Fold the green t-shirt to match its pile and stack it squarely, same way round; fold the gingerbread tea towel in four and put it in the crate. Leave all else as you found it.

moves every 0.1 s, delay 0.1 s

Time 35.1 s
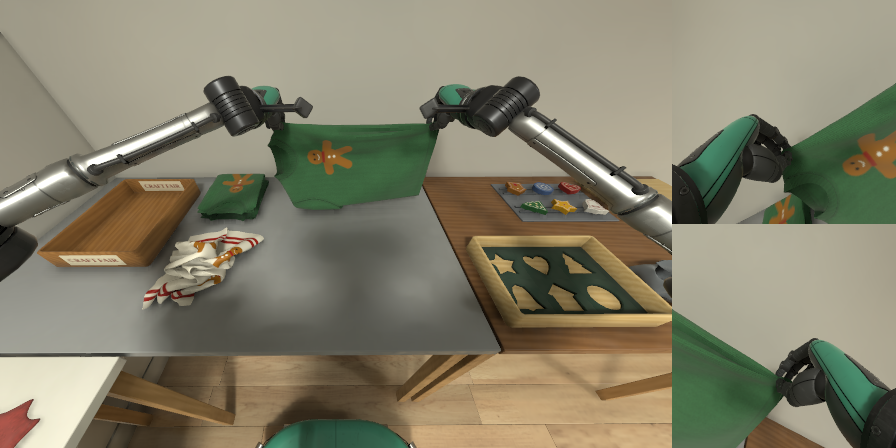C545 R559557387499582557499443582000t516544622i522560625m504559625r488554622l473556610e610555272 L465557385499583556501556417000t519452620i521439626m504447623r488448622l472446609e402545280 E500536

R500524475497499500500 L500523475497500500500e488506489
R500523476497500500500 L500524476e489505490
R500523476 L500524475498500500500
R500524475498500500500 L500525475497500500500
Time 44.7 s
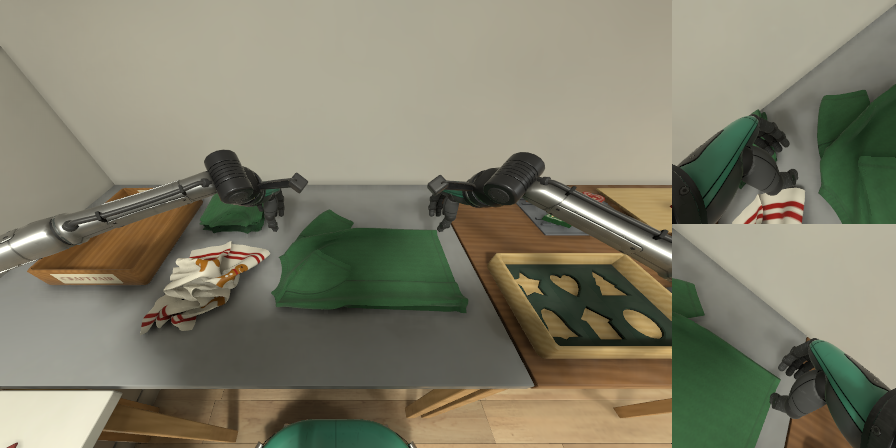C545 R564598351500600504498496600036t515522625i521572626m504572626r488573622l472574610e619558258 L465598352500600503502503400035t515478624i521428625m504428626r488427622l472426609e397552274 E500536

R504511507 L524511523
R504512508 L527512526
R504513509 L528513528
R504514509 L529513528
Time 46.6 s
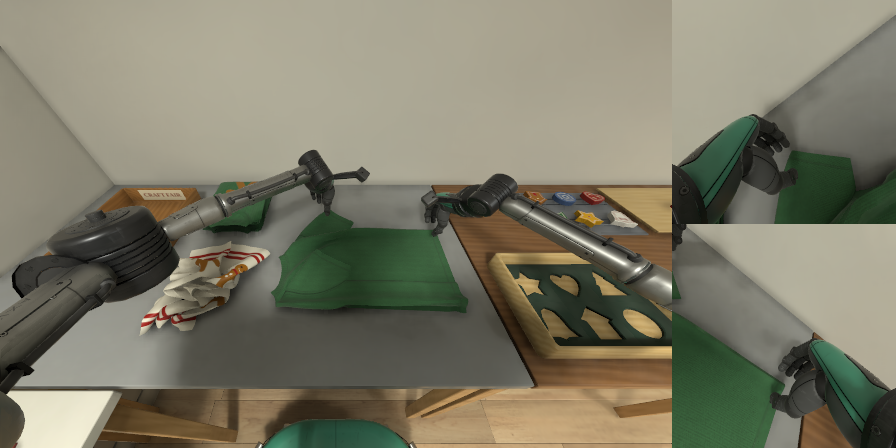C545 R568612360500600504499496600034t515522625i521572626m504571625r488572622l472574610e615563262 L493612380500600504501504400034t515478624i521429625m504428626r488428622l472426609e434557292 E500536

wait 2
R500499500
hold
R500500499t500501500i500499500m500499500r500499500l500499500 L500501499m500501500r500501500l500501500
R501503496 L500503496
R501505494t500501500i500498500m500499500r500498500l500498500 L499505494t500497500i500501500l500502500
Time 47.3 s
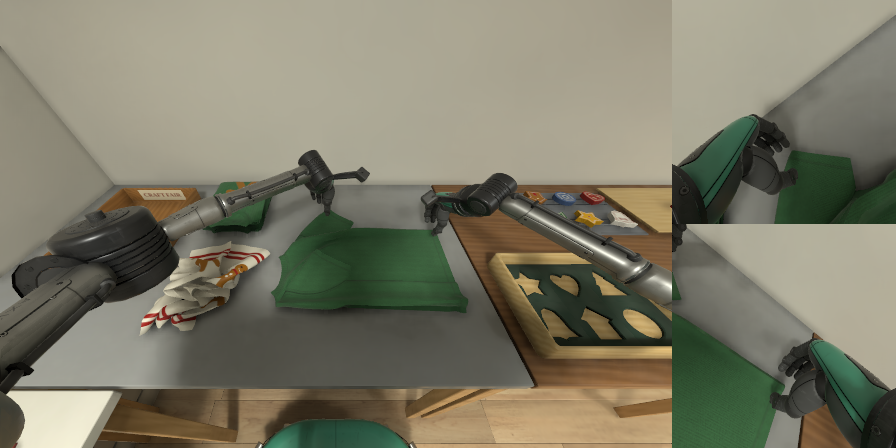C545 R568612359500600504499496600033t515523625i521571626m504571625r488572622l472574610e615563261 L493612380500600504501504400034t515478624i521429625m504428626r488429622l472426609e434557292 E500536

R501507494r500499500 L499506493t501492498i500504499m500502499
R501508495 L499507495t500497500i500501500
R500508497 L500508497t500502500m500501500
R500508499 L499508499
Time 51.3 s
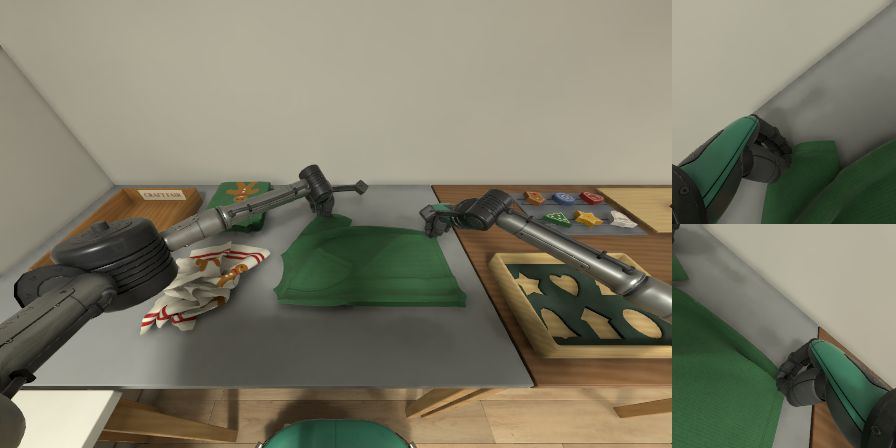C545 R568619357500600504499496600000t516546621i521554625m504556625r488552622l472554609e616565260 L493618378500600504501504400000t515455622i521442625m504446623r488446622l472444609e433560291 E500536

Lm500501500
Rl500499500 Li499511497r500501500
Lt502489495l500501500
Lt502488495m500502499
Li500511496r500501500
Ll500501500
R500500500 L499501501
R500498500 L498499501
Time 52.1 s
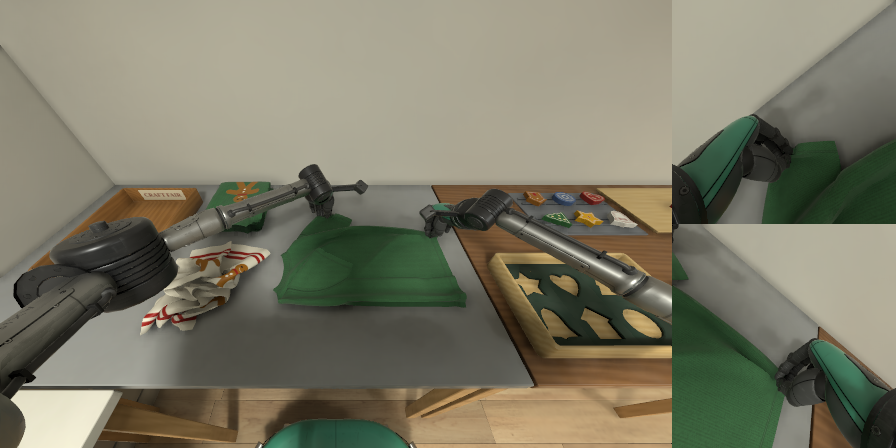C545 R568618357500600504499496600000t516546621i522554625m504556624r488551622l472553609e616565260 L493618378500600504501504400000t514454621i522443625m504447623r488448622l472446609e433560291 E500536

R500495499 L497496502
R500492499 L495492504
R500490498m500496499 L495488504
R500489498 L495487504
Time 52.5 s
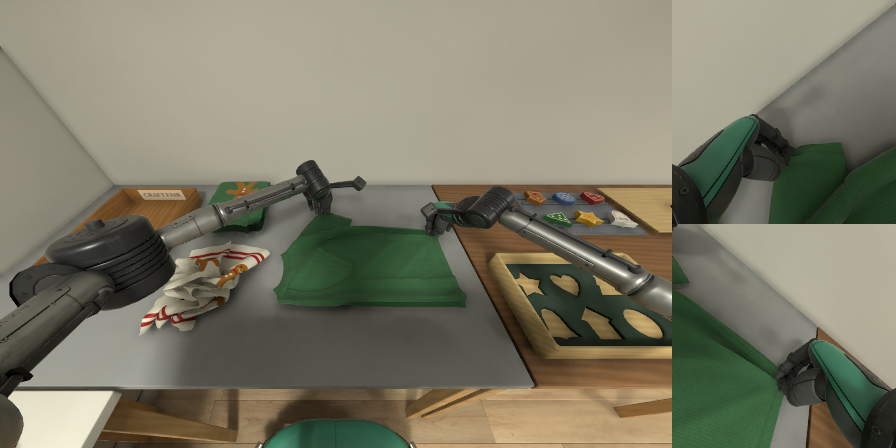C545 R568616357500600504499496600000t515547621i522554625m504555624r488551622l472553609e616564259 L491615379500600504501504400000t514451620i522447624m504446623r488448622l472447609e432559291 E500536

R500490498 L495488504
R500491498i499490497r500499500 L495490504t501509504i499499501m500499502r500502500l500503500
R500493498t502510496 L496492503t501506504i499502501m500502502r500505500l501505500
R500495499 L497494502i499504500r500501500l501500500
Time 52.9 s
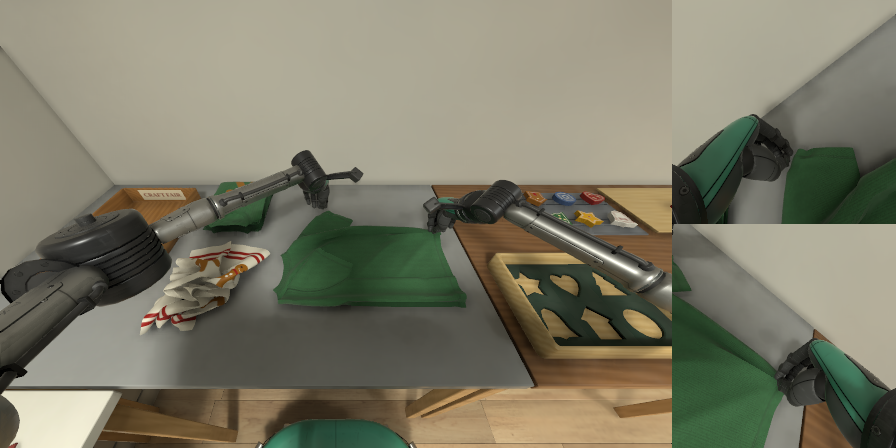C545 R568612356500600504499496600000t515547621i522554625m504554624r488550622l472553609e617562259 L489611381500600504501504400000t514456623i521445626m504446625r488450622l472449610e432557291 E500536

Ri498490496m500497499r500499500l500499500 Lt501500500i500503499m500501500
R500499500 Lt502490496i500507497m501503498r500498500
Rt502511496 Lt501496499i500503499m500501499
Rm500497498
Ri499489495m500496498r500499500 Lm500501500
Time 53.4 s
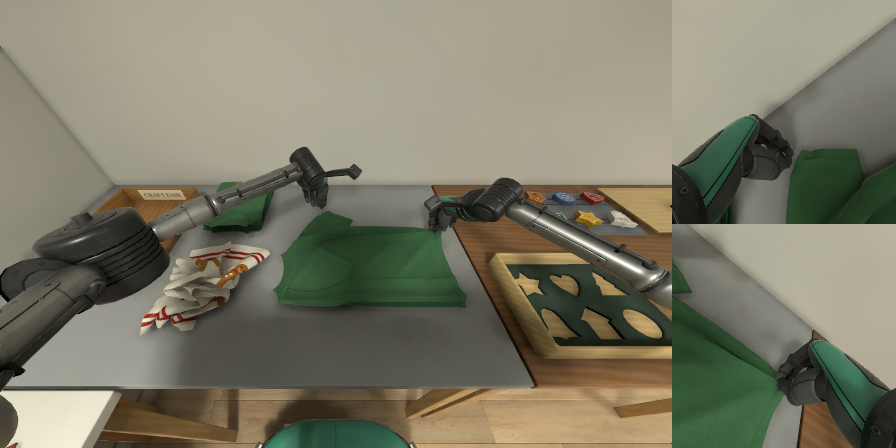C545 R568612356500600504499496600000t515547622i521554625m504554624r488550622l472552609e617562259 L489610381500600504501504400000t514456624i521447625m504448625r488450622l473447610e431557292 E500536

Rt503512495l500499500
Rt503511495
hold
hold
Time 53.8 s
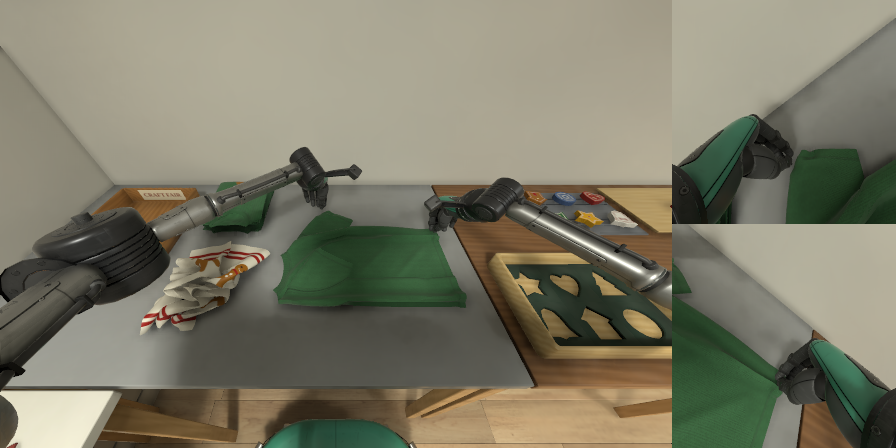C545 R568612356500600504499496600000t514548621i521554625m504552624r488549622l472551609e617562259 L489610381500600504501504400000t514456624i521447626m504448625r488450622l473447610e431557292 E500536

hold
R500498500t503509496i500489496m500498499r500501500l500501500 Lt501498499r500499500l500499500
R500497500t502501499i500495498m500501500r499504500l500504500 L500499499t501501500i500501500m500499500r500498500l500498500
R499495500t501489502i500503499m500507501r500508500l500510500 L501499497t501508500i500494500m500493500r500492500l499492500
R499495499t500489503i499503500m500505502r500508500l501506500 L501500496t501504501i500498500m500497500r500496500l500496500
R499495499t500486502i500508500m500509501r500511500l500509500 L502500495t501508500i500494499m500494500r500492500l500494499
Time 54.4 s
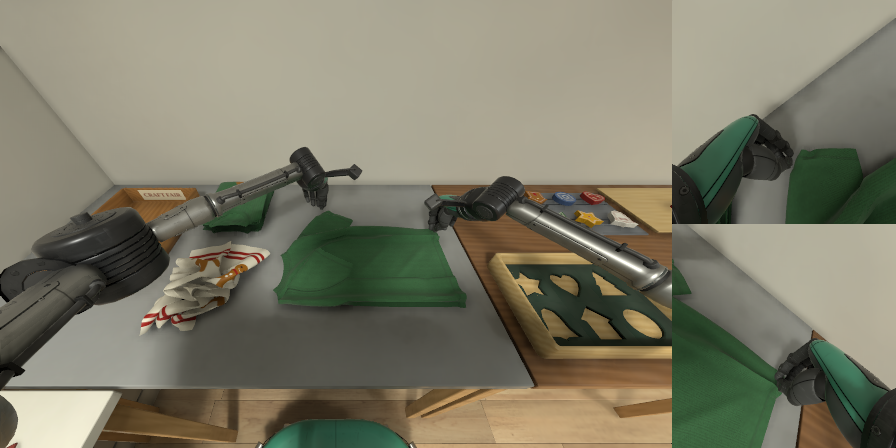C545 R568610356500600504499496600000t515542622i521555625m504556624r487554622l472557609e617562259 L489610380500600504501504400001t515460624i521445626m504444625r488445622l472442610e431557291 E500536

R500496500t500493501i500504500m500503500r500505500l500505500 L502500495t500503500i500498500m500498500r500497500l500497500
R500497500t500491500i500508500m500507500r500508500l501507500 L503500494t500508500i500493500m500493500r500493500l500493500
Rt500497500i500503500m500502500r500502500l500503500 L503500494t500503500i500498500m500498500r500498500l500497500
R499500499t500493500i500507500m500507500r500507500l500507500 L503500494t500507500i500493500m500494500r500494500l500493500
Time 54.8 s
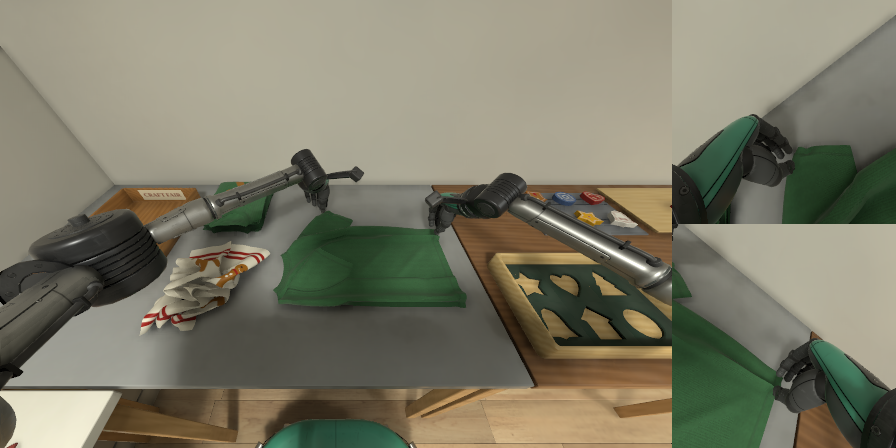C545 R568609356500600504499496600018t515530624i521563625m504563625r488564622l473565609e617562259 L490610378500600504501504400013t515467624i521439625m504439625r488438622l472436609e430558291 E500536

Rt500497500i500502500m500503500r500503500l500504500 L503500493t500502500i500498500m500498500r500498500l500498500
R499500498t500493500i500507500m500507500r500507500l500508500 L502500493t500507500i500493500m500493500r500493500l500493500
Rt500497500i500503500m500502500r500502500l500503500 L502499494t500502500i500498500m500498500r500498500l500498500
Rt500493500i500507500m500507500r500507500l500507500 L502499494t500507500i500493500m500493500r500493500l500493500
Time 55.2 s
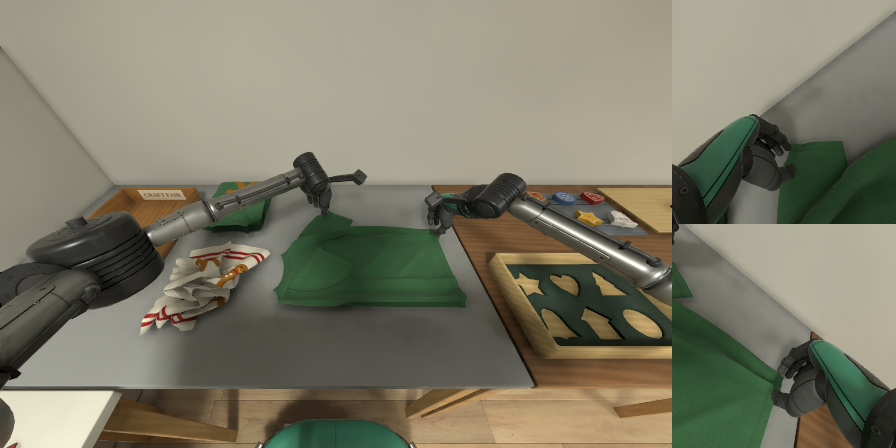C545 R568609355500600504499496600029t515525624i521569625m504569625r487570622l472572610e617562259 L491611376500600504501504400024t515473624i521434625m504433625r488433622l472431609e429558291 E500536

R500499499t500497500i500502500m500503500r500503500l500502500 L503500494t500502500i500498500m500498500r500498500l500498500
Rt500493500i500506500m500507500r500507500l500506500 L502500495t500507500i500493500m500494500r500493500l500494500
R500500498t500497500i500503500m500502500r500502500l500502500 L502500496t500502500i500498500m500498500r500498500l500499500
Rt500493500i500507500m500506500r500506500l500507500 L501500497t500507500i500494500m500493500r500494500l500494500
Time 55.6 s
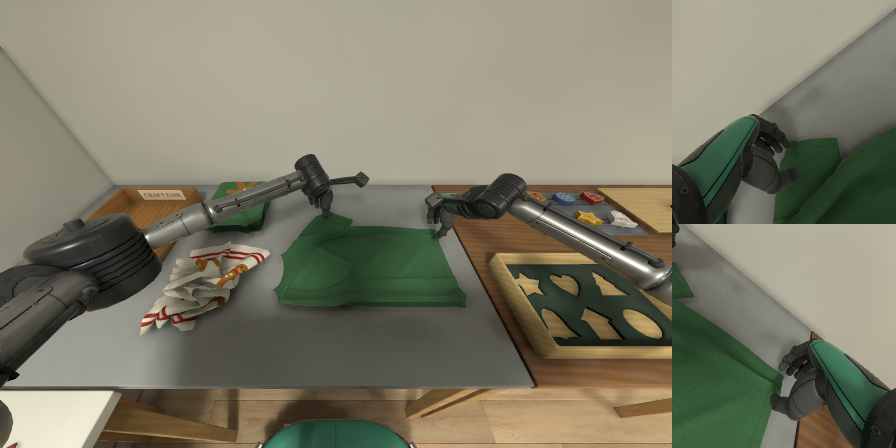C545 R568609355500600504499496600041t515519624i521575625m504575625r487576622l472578610e618562259 L492610373500600504501504400035t515478624i521428625m504428625r488427622l472425609e428559290 E500536

Lt500509500i500492500m500491500r500492500l501492500
hold
Ll500495500
hold
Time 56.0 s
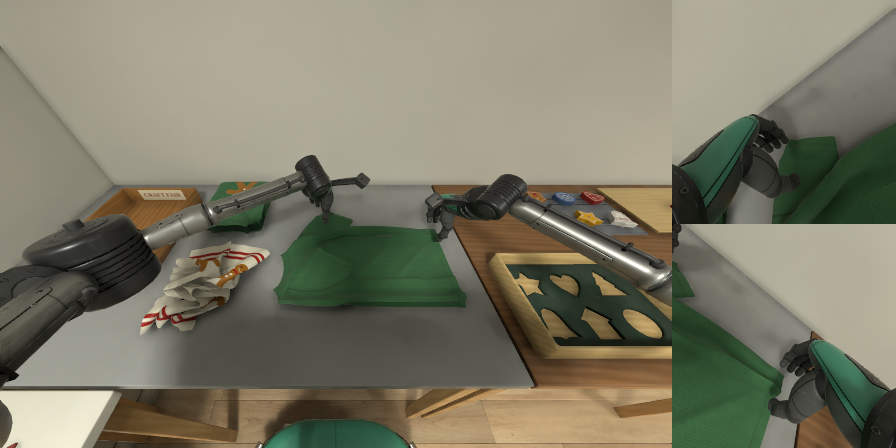C545 R568609355500600504499496600052t514514624i521580625m504580625r487580622l472583610e618562258 L493611373500600504501504400052t515487624i521420625m504419625r488419622l473417609e428559290 E500536

hold
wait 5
R500502500t501501500i500499500m500499500r500499500l500498499 L500501499
R501505500t501503500i500497500m500498500r500498500l500499499 L501503499
R501508501t501506500m501499500l500498500 L501506500
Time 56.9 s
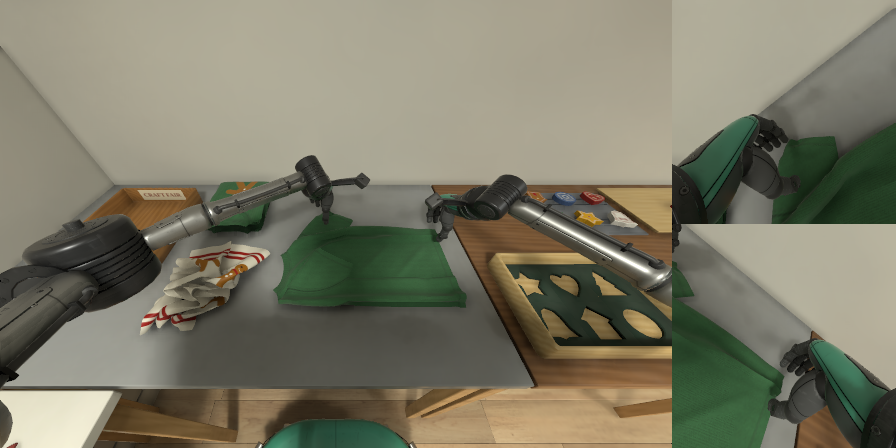C545 R568610355500600504499496600050t515514624i521579625m504579625r487580622l472581609e618562258 L493611373500600504501504400053t515487624i521419625m504419625r488419622l472416609e428559290 E500536

R500510501t500502500m500498500r500498500l500497500 L501508500
R500511501t500503500i500499500m500499500r500498500 L501509500
R500511501t500509499i500495500m500497500 L500508500
R500510501t500502500i500499500m500499500 L500507500
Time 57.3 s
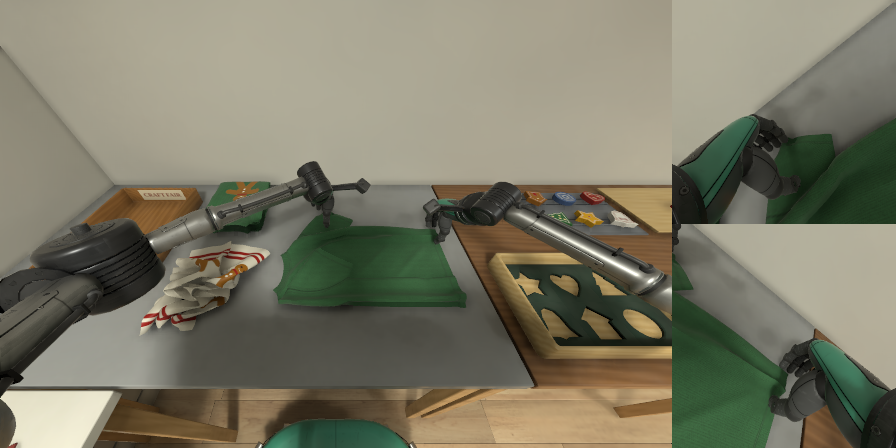C545 R568615355500600504499496600042t515520624i521576625m504577625r487577622l472578609e617563258 L493615373500600504501504400053t515487624i521419625m504419625r488419622l472416609e429560290 E500536

R500509500t500497500m500499500 L500508500
R500508500 L500508500
R500507500 L500507500
R500506500 L500505500
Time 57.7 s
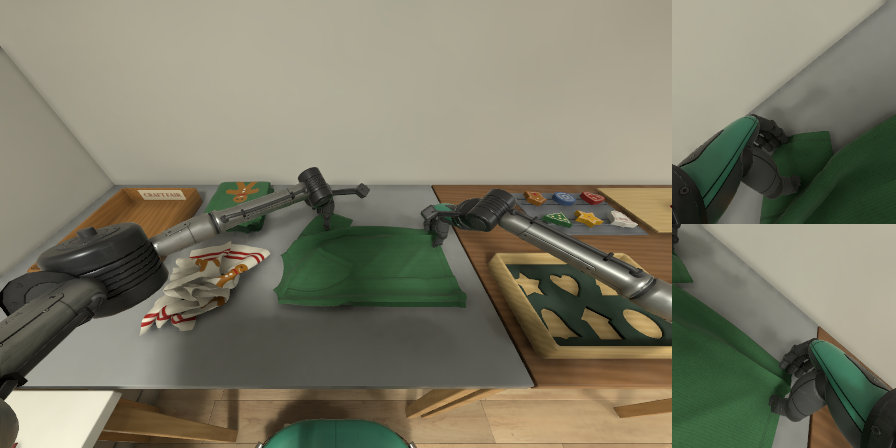C545 R568618356500600504499496600044t515518624i521576625m504576625r487577622l472578609e616565258 L493618373500600504501504400053t515487624i521419625m504419625r488419622l472416609e430562289 E500536

R500504500 L500504500
Rt500500501 Lt501500500
R500504500t500499501 L500504500
hold
hold
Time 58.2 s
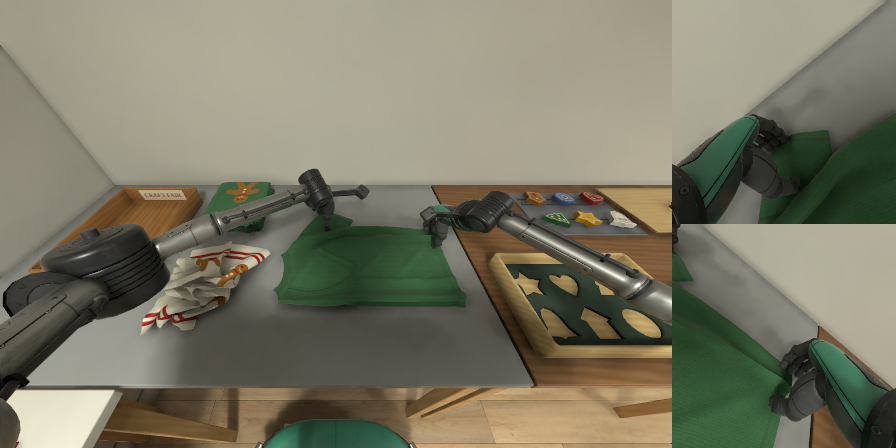C545 R568618356500600504499496600043t515518624i521576625m504576625r487577622l472578609e616565259 L493618373500600504501504400053t514487624i521419625m504418625r488419622l472416609e430562290 E500536

Rt500503500i500499500m500499500r500495500l500496500 Lt501497500i500502500m500501500r500504500l500505500
Rt501511499i500495500m500497500r500494500l500495500 Lt501490500i499505500m500503500r500506500l500507500
Rt501518497i499491499m500495499 Lt501484498i499508499m500504499
Rt501517496i499491499m500495499r500497500l500497500 Lt501484498i500508499m500505499r500503500l500503500
Rt501510498i500494499m500495499r500496500l500496500 Lt501486498i500508499m500506499r500504500l500504500
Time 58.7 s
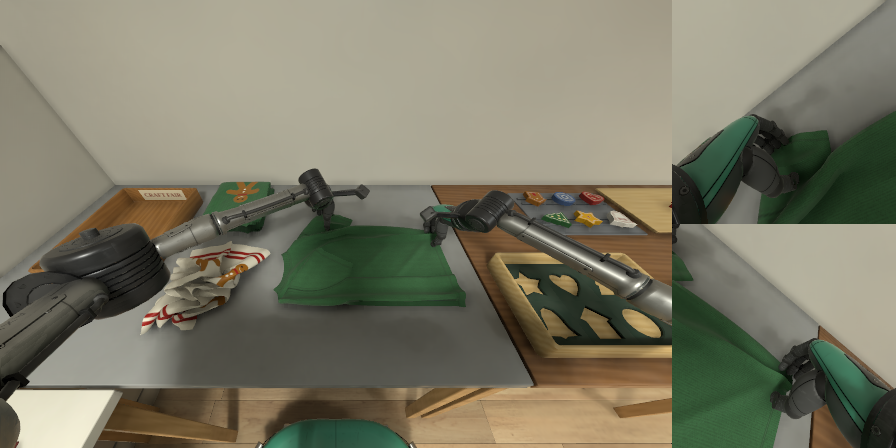C545 R568619356500600504499496600025t516531623i521570625m504572625r487571622l472574609e616565259 L493618373500600504501504400038t515477623i521425625m504422625r488424622l472422609e430562290 E500536

Rt500500501m500497500r500495500l500495500 L499503500500500500500t501495500i500504500r500505500l500505500
Rt499496502i500500501r500495500l500495500 Lt500500501m500503500r500506500l500505500
Rt499495502m500499501 Lt500503501m500502501r500505500l500505500
Rt499495502r500498500l500498500 Lt499504501m500502501
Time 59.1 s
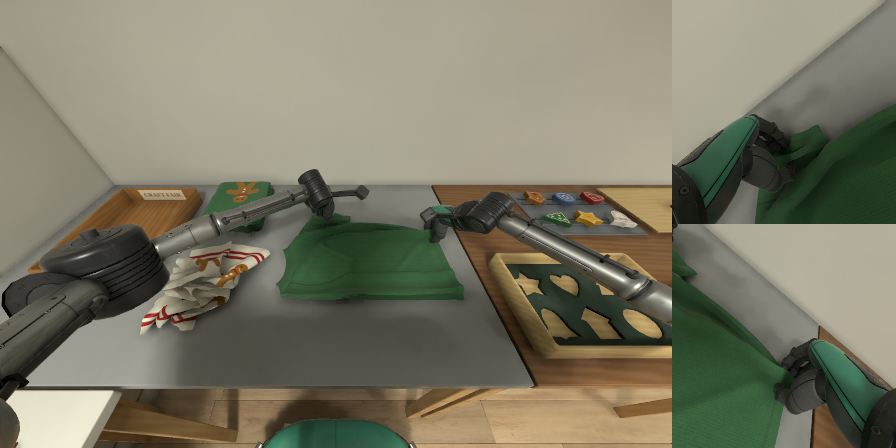C545 R568619356500600504499496600018t516535622i521566625m504569624r487566622l472568609e616565259 L493618373500600504501504400025t516469623i521430625m504427624r488430622l472428609e430562290 E500536

Rt499493501i500502500r500501500l500501500 Lt499506501i500499500m500500501r500500499l501500500
Rt499490501i500504500m500502500r500505500l500505500 Lt499509501i500497500m500498500r500495500l500495500
Rt499488502i500505501m500504501r500507500l500507500 Lt499511502i500495501m500496501r500492500l500492500
Rt500489502r500506500 Lt500511501i500495501m500496500
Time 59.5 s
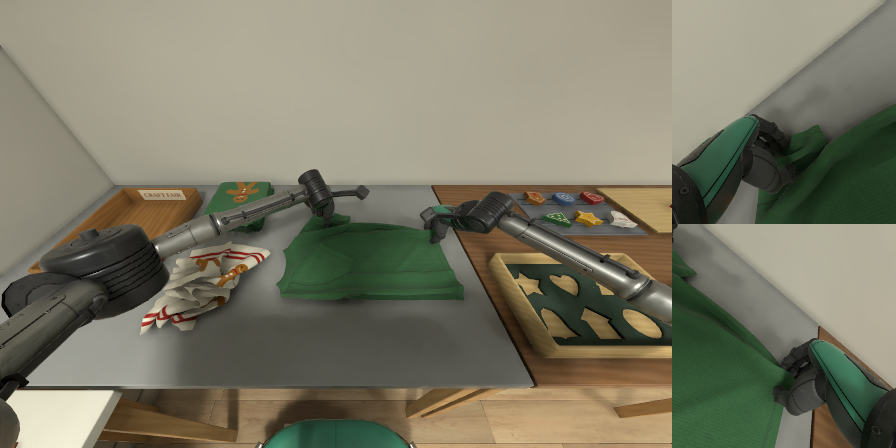C545 R568619356500600504499496600024t515530623i521569625m504569625r487568622l472570609e616565259 L493618373500600504501504400030t515473623i521428625m504427625r488429622l472427610e430562290 E500536

Rt500490502m500502500 Lt500510501i500496500
Rt500491502 L500504500t500509501i500497500
Rt500491501 Lt500508501
hold
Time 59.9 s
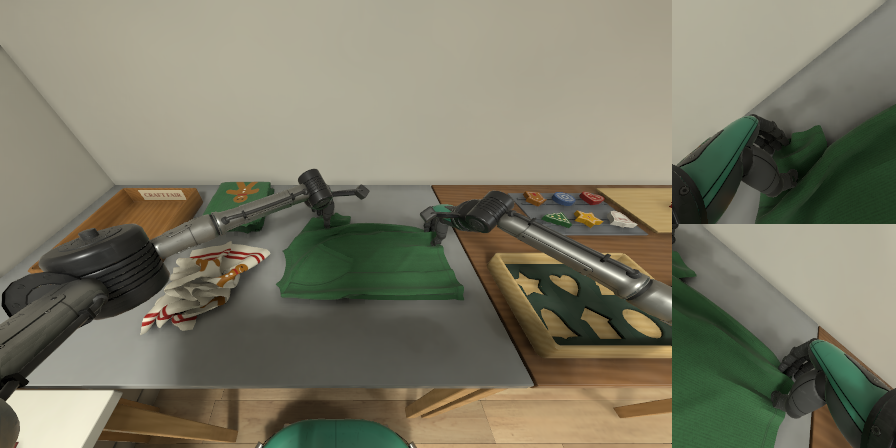C545 R568618356500600504499496600033t515524624i521572626m504572625r487573622l472574609e616565259 L493618373500600504501504400042t515480624i521424625m504424625r488424622l472422610e430562290 E500536

hold
Rt500496501i500499499m500498500r500498500l501499500 Lt500501500r500503500l500503500
Rt501503500i500496499m500499500r500495500l501495500 Lt501491499i500504500m500502500r500504500l500504500
Rt501510498i500493498m500498499r500493500l500494500 Lt501483497i500508499m500504499r500504500
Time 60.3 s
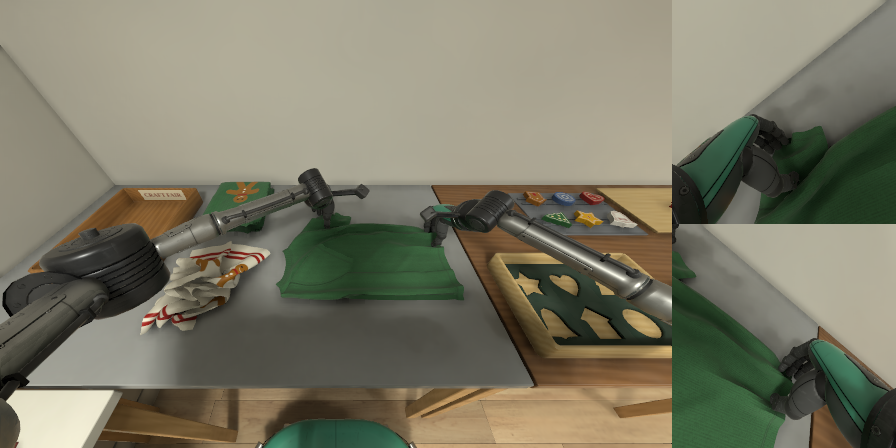C545 R568618356500600504499496600034t515522624i521571625m504571625r487572622l472573609e616565259 L493618373500600503501503400043t515482624i521423625m504424625r488426622l472424610e430562290 E500536

Rt501516496i500491498m500497499 Lt502479496i500510498m500505499
Rt502518496i500491498m500496499l500497500 Lt501484496i500509498m500506499r500503500l500503500
Ri500493499m500496500r500498500 Lt501491498i500507499m500505500r500504500l500505500
Rt500505499i500496500m500497500r500497500l500497500 Lt500500501i500503501r500505500l500505500
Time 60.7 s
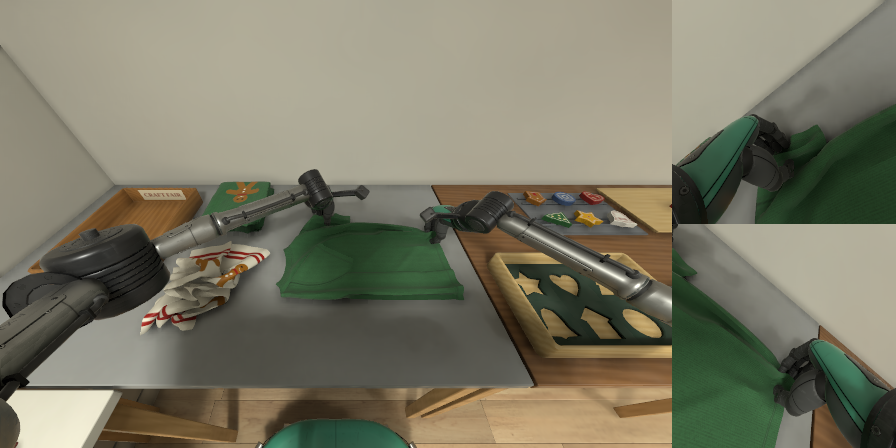C545 R568619356500600504499496600011t516538621i521561623m504567624r487565622l472567609e616565258 L493619373500600504501504400014t516461620i521434623m504430624r488430622l472428610e430562289 E500536

Rt499498501i500499500r500496500l500496500 Lt499505502i500500501r500504500l500504500
Rt499496502i500500501 Lt499506502m500501501r500503500l500503500
Rt499494502i500502501m500500501r500499500l500499500 Lt499506502i500498501m500500501r500501500l500501500
Rt499491502i500506501m500501501r500504500l500504500 Lt499509502i500496501m500499501r500497500l500497500
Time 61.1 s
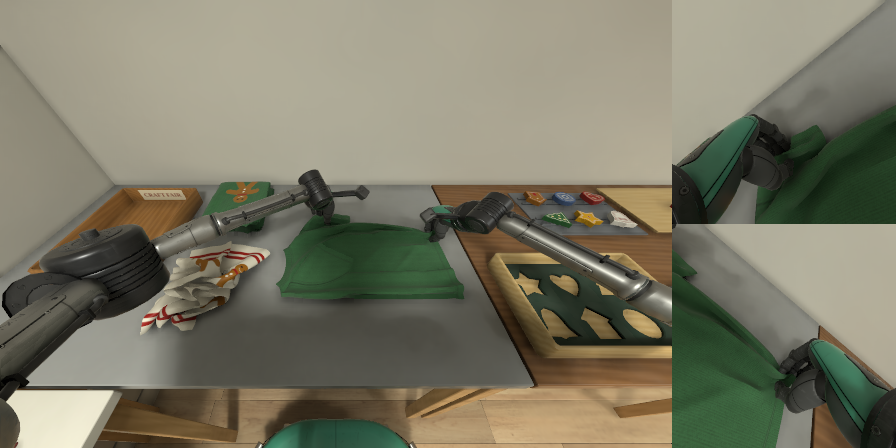C545 R568619356500600504499496600009t516538621i521559624m504565624r487561622l472563609e616565259 L493618373500600504501504400016t516465622i521435624m504433624r488435622l472433610e430562290 E500536

Rt499489502i500508501m500502501r500506500l500507500 Lt499510502i500495501m500498501r500495500l500495500
Rt499489502i501507501r500506500 Lt500510502m500497501
Rt499490502i501505501m500502501r500503500 Lt500509502i500496501
Rt500494502r500499500l500499500 Lt500504501m500499500r500502500l500502500
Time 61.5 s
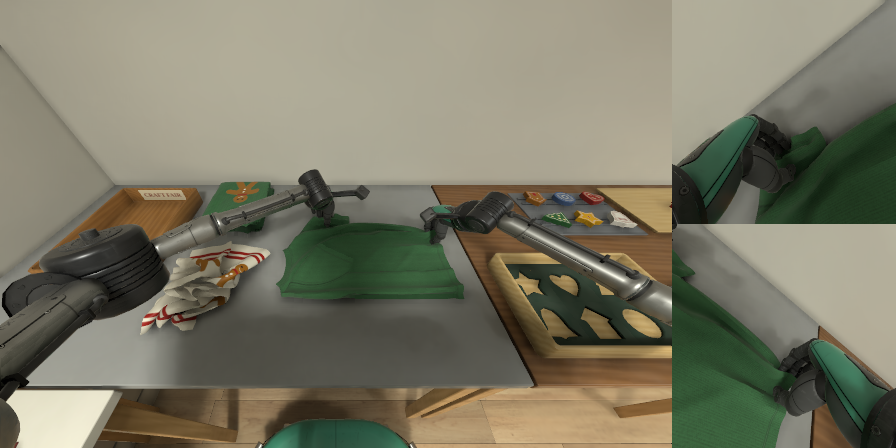C545 R568619356500600504499496600022t515530623i521567625m504567625r487568622l472570609e616565259 L493618373500600504501504400026t515472624i521431625m504431625r488430622l472428610e430562290 E500536

Rt500503501i500498500m500499500r500495500l500494500 Li500501500m500501500r500502500l500501500
Rt501511498i499493499m500497499r500495500 Lm500502500r500501500
Rt502517495i499490497m500495498 Lt500501500m500501500r500502500l500502500
Rt501511497i500493498m500496499r500497500l500498500 Lt501496500i500503500r500504500l500505500
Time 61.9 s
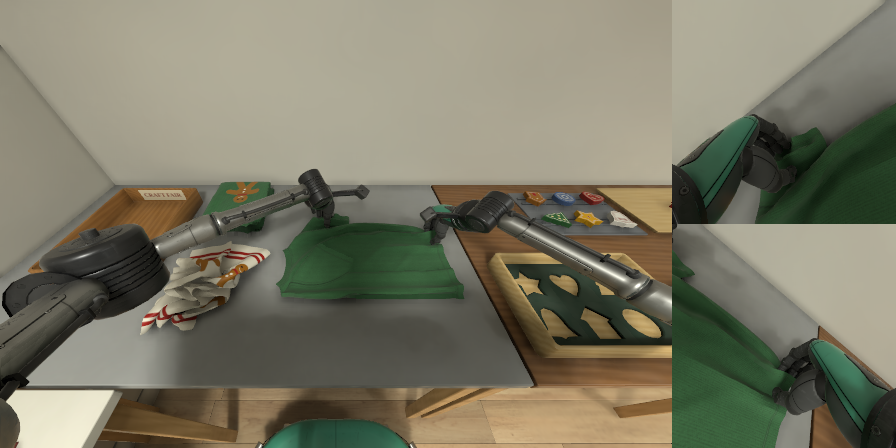C545 R568619356500600504499496600014t515536623i521564625m504565625r487563622l472565609e616565259 L493618373500600504501504400027t515473624i521431625m504432625r488432622l472429610e430562290 E500536

Rt500501500i500499500m500498500l500498500 Lt501491498i500505499m500502499
Rt499495502i500502501m500500501r500498500 Lt501490498i500505499r500503500
Rt499495502 Lt501487496i500507498m500504499r500502500l501502500
Rt499493502i500502501m500501501r500502500l500502500 Lt501489497i500506499r500502500
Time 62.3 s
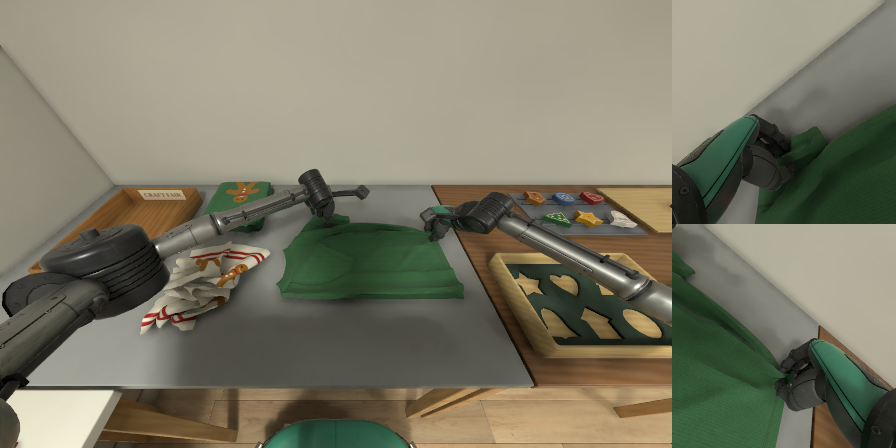C545 R568619356500600504499496600007t516540622i521561624m504563624r487561622l472563609e616565259 L493618373500600504501504400015t516465622i521436624m504433624r488436622l472434610e430562290 E500536

Rt499491502i500502501r500503500l500503500 Lt501491498i500505499m500503500
Rt499490502i500502501 Lt501493498i500504499m500503500r500502500l500502500
Rt499494502i500500501m500499501r500500499l501500500 Li500505499m500504500r500503500l500503500
Rt500500501m500500501r500496500l500496500 Lt500494498r500503500
